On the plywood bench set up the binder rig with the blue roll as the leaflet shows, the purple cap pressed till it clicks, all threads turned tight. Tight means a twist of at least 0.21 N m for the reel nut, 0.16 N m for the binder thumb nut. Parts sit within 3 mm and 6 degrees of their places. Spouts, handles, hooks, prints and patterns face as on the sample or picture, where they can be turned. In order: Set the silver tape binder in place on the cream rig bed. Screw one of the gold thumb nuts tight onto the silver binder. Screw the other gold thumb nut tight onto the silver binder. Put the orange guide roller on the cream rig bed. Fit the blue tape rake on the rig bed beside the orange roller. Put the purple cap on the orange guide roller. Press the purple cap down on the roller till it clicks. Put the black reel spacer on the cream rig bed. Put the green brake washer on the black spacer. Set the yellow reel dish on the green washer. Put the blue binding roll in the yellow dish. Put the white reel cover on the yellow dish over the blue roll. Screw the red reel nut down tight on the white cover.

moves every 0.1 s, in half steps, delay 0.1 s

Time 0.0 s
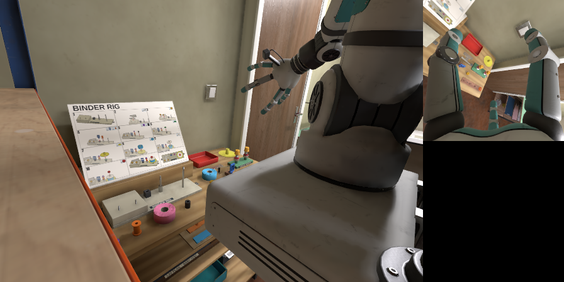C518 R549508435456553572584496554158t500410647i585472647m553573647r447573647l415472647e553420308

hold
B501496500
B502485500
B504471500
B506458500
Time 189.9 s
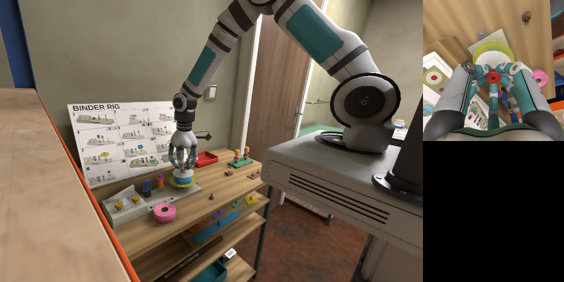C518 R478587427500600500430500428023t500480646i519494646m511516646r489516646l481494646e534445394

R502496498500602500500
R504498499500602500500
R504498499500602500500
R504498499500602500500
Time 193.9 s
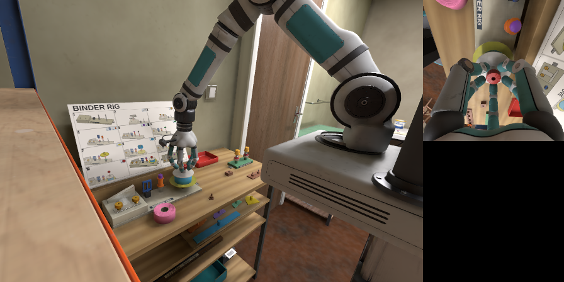C518 R478587427500600500500500600034t500475647i524493647m515521647r485520647l476493647e534445394

R504498501500398500500
R502498500500398500500
R502498500500396500500
R502498500500396500500
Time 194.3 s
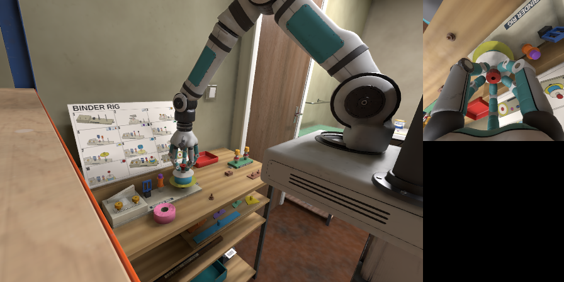C518 R478587427500600500430500571034t500475647i524493647m515521647r485520647l476493647e534445394

R502498500500398500500
R502498498500398500500
R504498499500398500500
R504498501500398500500
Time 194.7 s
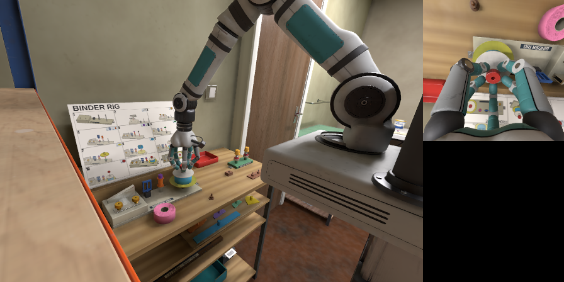C518 R478587427500600500400500501034t500475647i524493647m515521647r485520647l476493647e534445394

R502498500500396500500
R502498500500396500500
R502498500500398500500
R502498500500398500500
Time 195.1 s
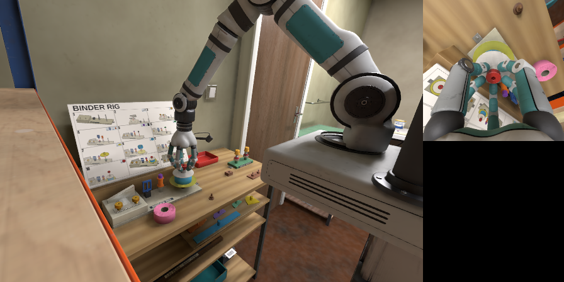C518 R478587427500600500429500430034t500475647i524493647m515521647r485520647l476493647e534445394

R504498499500398500500
R504498499500398500500
R502498500500396502500
R502498500500396502500
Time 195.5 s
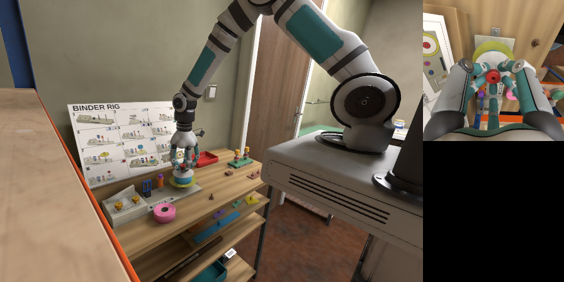C518 R478587427501600500499500400034t500475647i524493647m515521647r485520647l476493647e534445394

R504498501500398500500t500501500i498500500m500499500r501500500l501500500
R502498500500412500500t500504500i495501500m498496500r503497500l504501500
R502498500500430500500t500505500i494501500m497495500r503496500l505501500
R502498500500456500500t500505500i494502500r503496500l505501500
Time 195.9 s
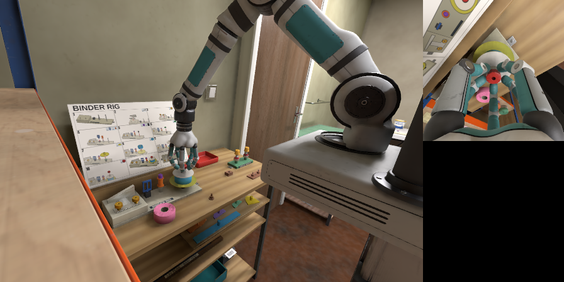C518 R478587427500600500564499423030t500477647i522493647m514519647r486519647l478493647e534445394

R502498498500482502500i494502500m496495500r503496500l505502500
Rt500503498i494502497m497495497r503496498l505502498
R504498501t500508496i487504493m492489493r507491494l511504494
Rt500511494i484505490m490487490r509488491l515505491
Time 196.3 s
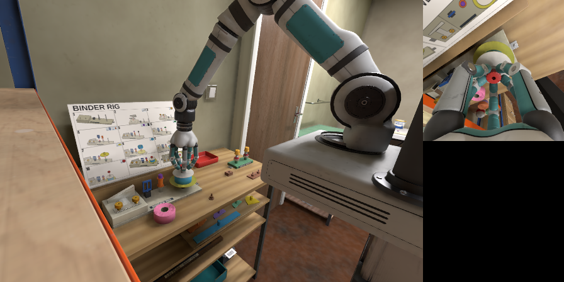C518 R478587427500600500574500433026t500479647i519494648m512517648r488517647l480493647e534445394

R502498498500518500500t500509495i487504492m492489493r508490493l513504492
R502496498500540500500t500509495i487504492
R502496500500566500500i486505492m491489493r508490493l513504493
R502496500500588500500t500510495i485506491m490488492r508488493l515504492
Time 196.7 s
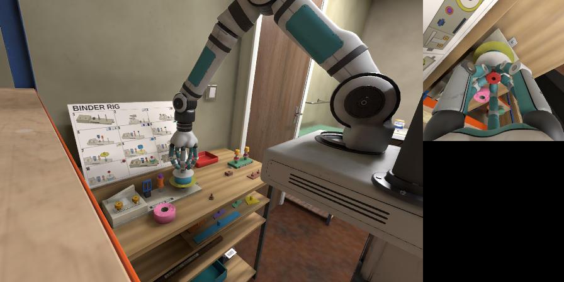C518 R478587427500600500559500419024t500480646i519493647m513516647r488516646l481494646e534445394

R502496500500598500500t500511494i483506490m489487491r509487491l516504491
R502496500500600500500t500512494i482507490m488486490r510486491l518504490
R502496500500600500500
R502496500500600500500i483508489r509485491
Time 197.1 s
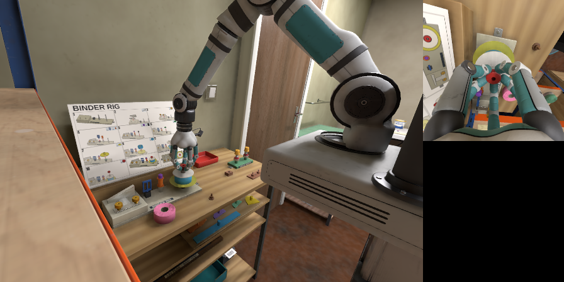C518 R478587427500600500489500401024t500480646i518492647m513515647r489517646l481495646e534445394

R502496500500602500500m487487490r507485491l518502490
R504496499500602500500i483510489m486487490l518501490
R504496499500588500500
R504496499500568500500i483513489m485489490r504484491l519499490
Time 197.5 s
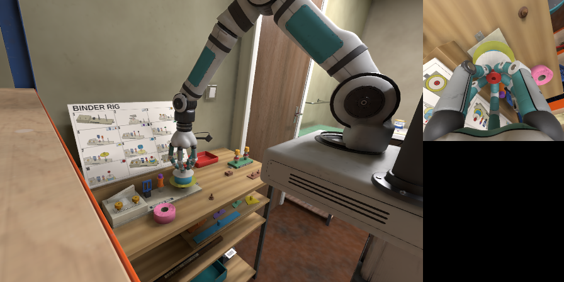C518 R478587427500600500424500435024t500480646i518491647m514514646r491517646l481496646e534445394

R502496498500542500500i484514489m483489490r503482491l519497490
R502496498500518500500
Ri485516489m482490490r502482491l519496490
Ri485517489m482491490r501481491
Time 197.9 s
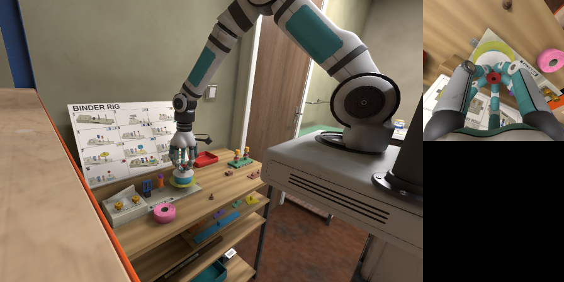C518 R478587427500600500410500456023t500480646i517490646m515514646r492518646l481496646e534445394

hold
R502496498500518500500i486518489m482491490r500480491l520495490
R502496500500542500500
R502496500500566500500
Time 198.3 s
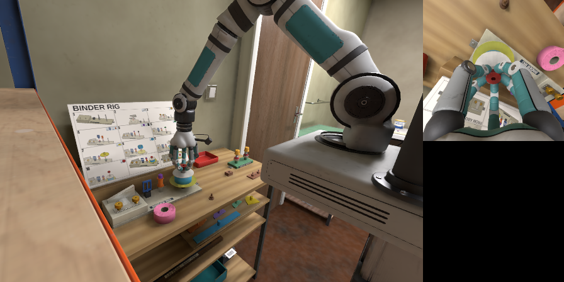C518 R478587427500600500407500464023t500480646i518491646m513515646r490517646l481493646e533445394

R502496500500588502500
R502496500500586502500i486518489l519500490
R502496500500570500500r500479490
R502496500500544500500
